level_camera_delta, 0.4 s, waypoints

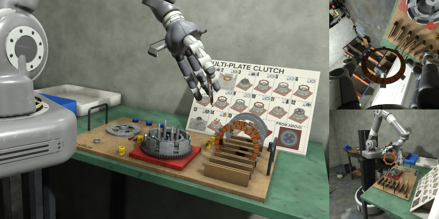R 119 109 757, 50 71 -49, 17 48 86, 129, tips 0 -78 176, 30 107 170, 0 74 178, -30 109 169. Camera 360, 2 25 97, 100 -7 0

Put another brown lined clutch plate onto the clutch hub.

R474501514453440526485t500504500i500500500m500494501r500497502
